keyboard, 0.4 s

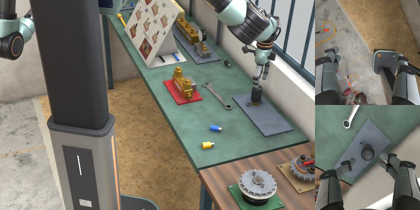R 383 921 1416, -1 100 0, 46 0 89, 54, tips 0 -36 145, 12 35 146, -12 35 146. L -418 848 1616, -2 97 26, 96 8 -25, 126, tips 0 75 145, 12 -74 147, -12 -74 147. Base. Camera 1043, -1 59 81, 100 1 0

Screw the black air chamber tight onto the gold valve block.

R> f35 l1
